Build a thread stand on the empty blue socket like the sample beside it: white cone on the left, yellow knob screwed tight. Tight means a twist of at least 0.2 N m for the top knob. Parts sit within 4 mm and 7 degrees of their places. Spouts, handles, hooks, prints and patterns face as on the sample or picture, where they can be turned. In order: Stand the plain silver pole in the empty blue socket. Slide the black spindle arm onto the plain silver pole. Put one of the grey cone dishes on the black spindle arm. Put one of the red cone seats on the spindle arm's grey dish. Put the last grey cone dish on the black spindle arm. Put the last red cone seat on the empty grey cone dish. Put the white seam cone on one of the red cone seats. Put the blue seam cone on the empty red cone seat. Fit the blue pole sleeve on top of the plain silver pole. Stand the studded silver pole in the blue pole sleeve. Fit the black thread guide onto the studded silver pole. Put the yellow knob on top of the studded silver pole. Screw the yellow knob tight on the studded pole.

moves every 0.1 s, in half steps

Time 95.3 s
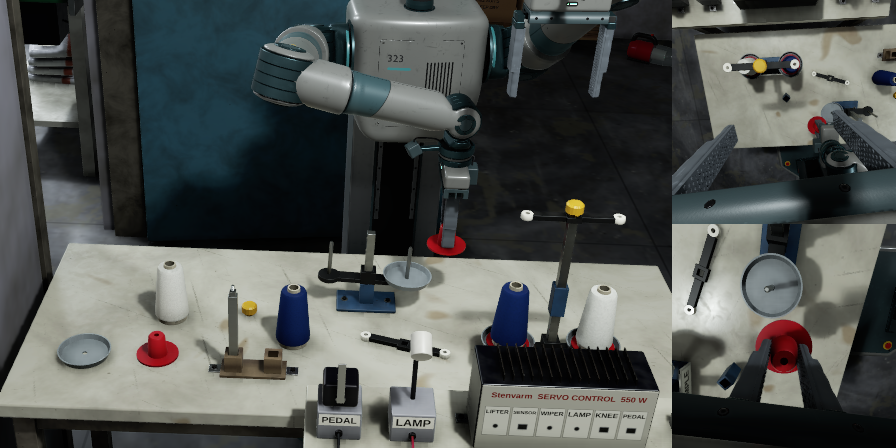C530 R564758682500600500503500600034e479669678 L594662640500600500400500493128e632630707

R404428468e401466530
R415460472e414486524
R433494477e438502515
R458524487
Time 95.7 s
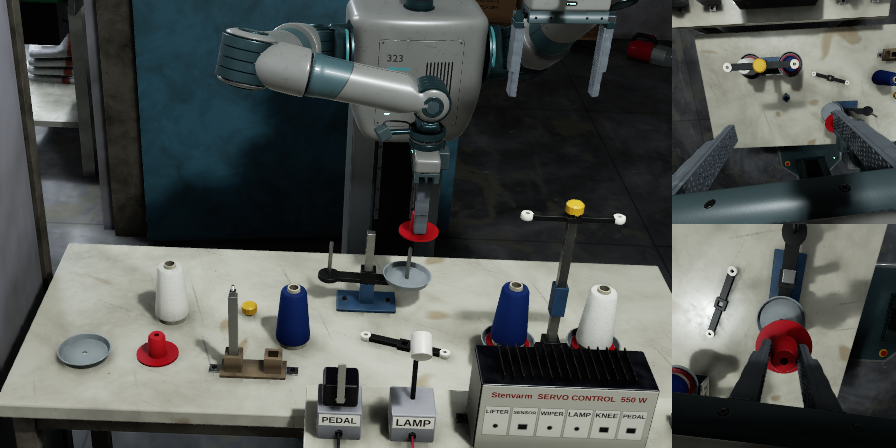C530 R547748676500600500503500600034e464665682 L594661641500600500400500493128e633630707

R481536493
R494530500
hold
hold
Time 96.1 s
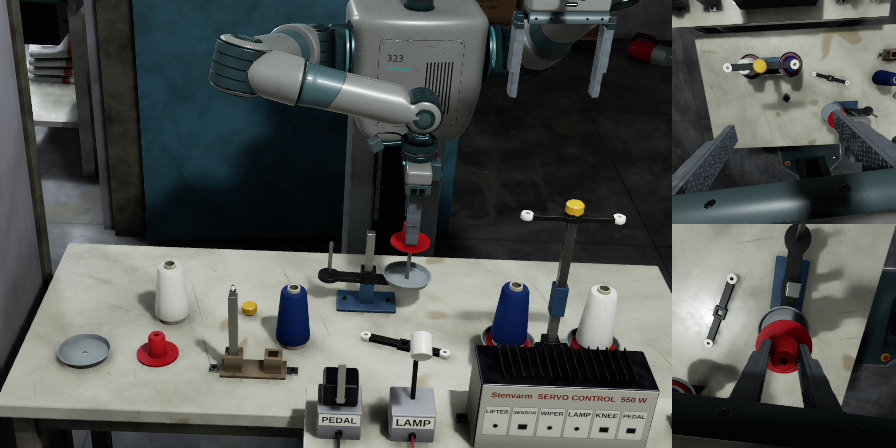C530 R545753675500600500503500600034e462668682 L594662640500600500400500493128e633630707

hold
hold
hold
R503500500
R504500499
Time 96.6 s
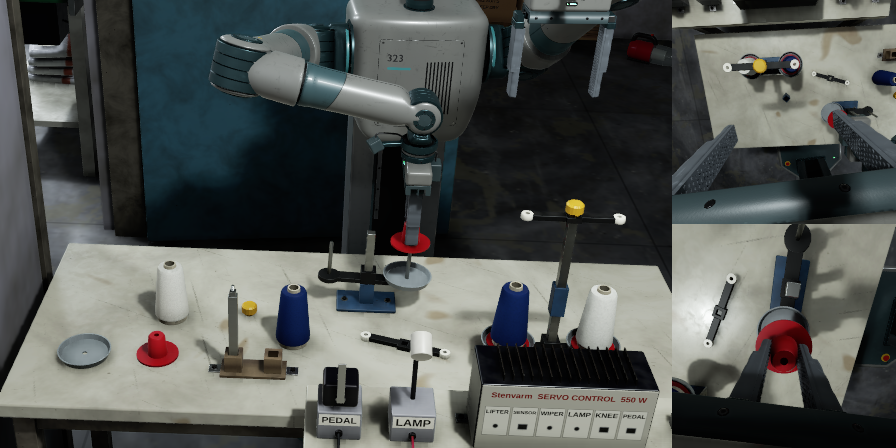C530 R545753675500600500503500600034e462668682 L594662640500600500400500493128e633630707

R506504500
R504506499
R501510501
R501510501
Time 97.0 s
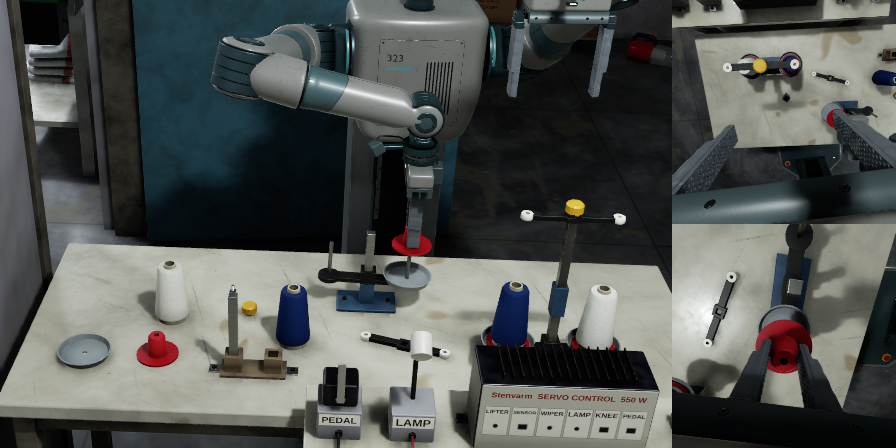C530 R545755675500600500503500600034e463669681 L594662640500600500400500493128e633630707

R500510503499500499500
R500510503
R500510503
R501510501
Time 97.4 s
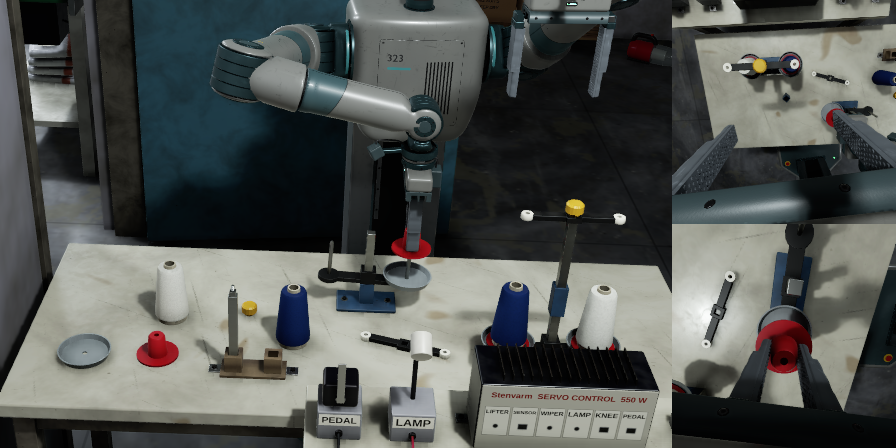C530 R545757675500600500503500600034e463670681 L594662640500600500400500493128e633630707

R501508501
hold
hold
hold
R501512501
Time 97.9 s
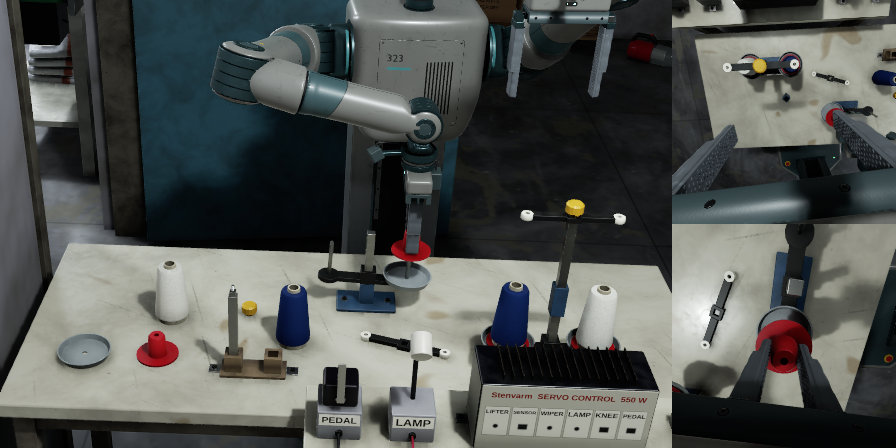C530 R545758675500600500503500600034e463671681 L594662640500600500400500493128e633630707

R501528501
R501548501
R501556501
R501556501e510534491
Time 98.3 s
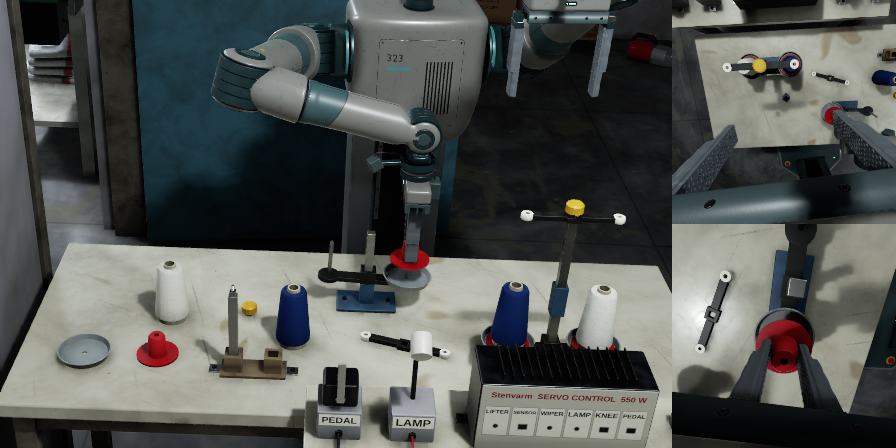C530 R545763675500600500503500600034e464675680 L594662640500600500400500493128e633630707

R501552501
R503542500
R504534502
R504520502
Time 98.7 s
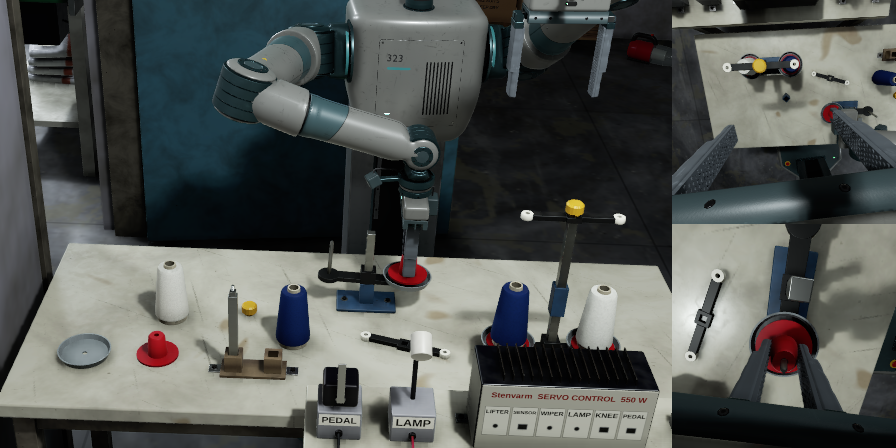C530 R545772675500600500503500600034e464679679 L594662640500600500400500493128e633630707

hold
hold
hold
R501498501500500500500
hold
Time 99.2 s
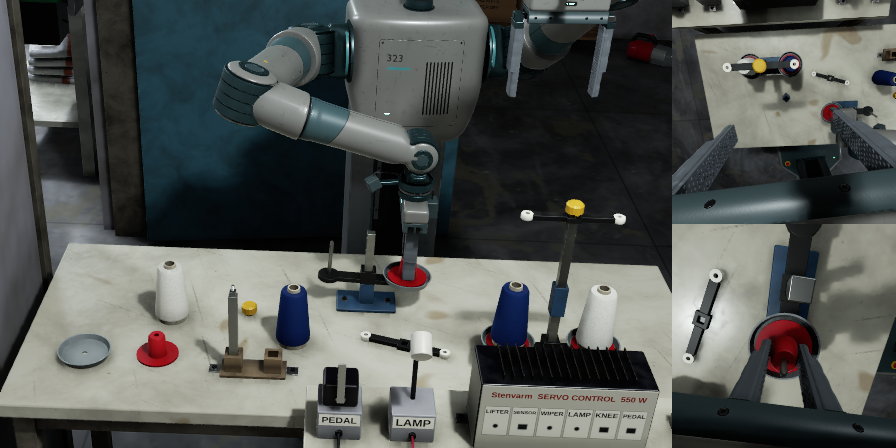C530 R545773675499600500503500600034e465680678 L594662640500600500400500493128e633630707

hold
hold
R500498503500500500500
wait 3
R501498501500500500520
hold
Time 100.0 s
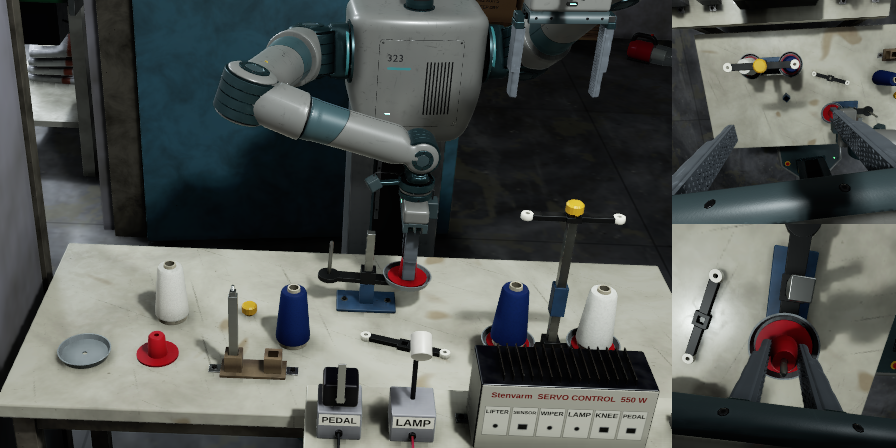C530 R545773675499600500503500600034e465680678 L594662640500600500400500493128e633630707

hold
hold
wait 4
R500498503499500499500
hold
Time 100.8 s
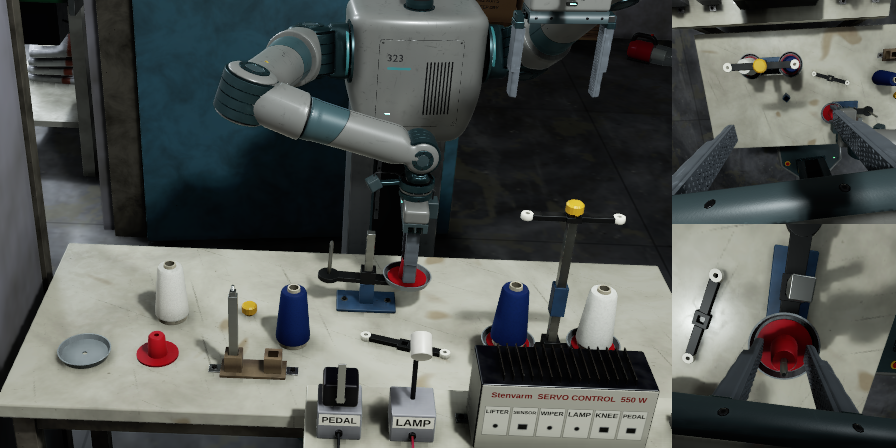C530 R545773675499600500503500600054e465680678 L594662640500600500400500493128e633630707

R501498501
R501498501
hold
hold
R501480501500500500540
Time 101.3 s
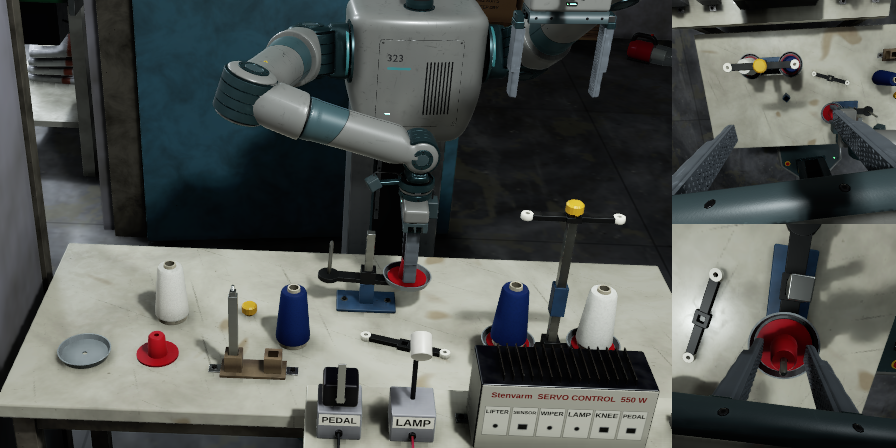C530 R545773675500600500503500600057e464680678 L594662640500600500400500493128e633630707

R504456502500500500540
R500422500499500499540
R493400498500500500530
R466394493
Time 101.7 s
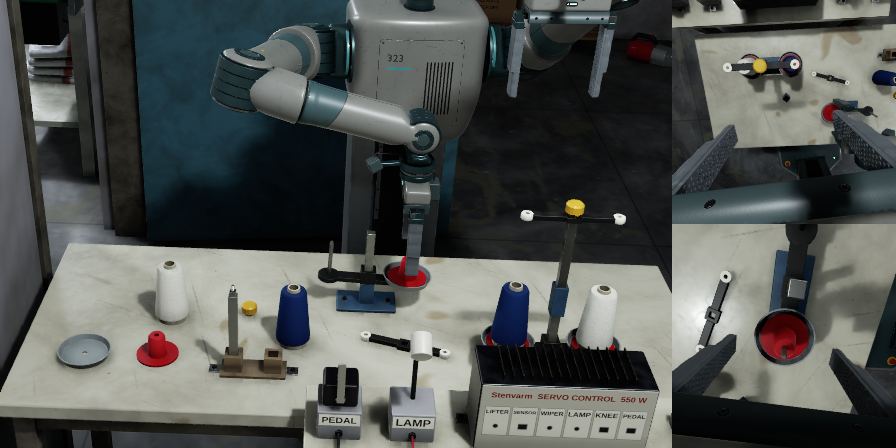C530 R545763675500600500503500600125e463674680 L594662640500600500400500493128e633630707

R443398484e442448534
R412416477e416460544
R392436471e401476549
R378462467e395498551
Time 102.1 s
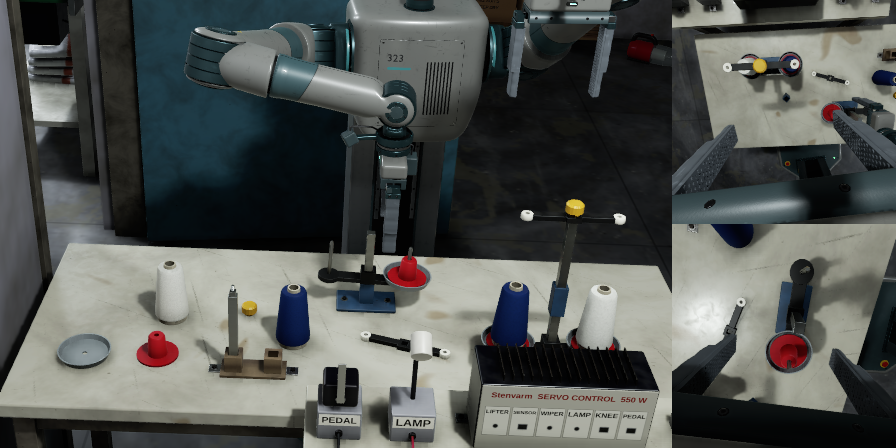C530 R530747670500600500503500600124e450667687 L594662640500600500400500493128e633630707

R371482465e394514553
R369498465e398524554
R367506464e402528556
R367510464e411530556
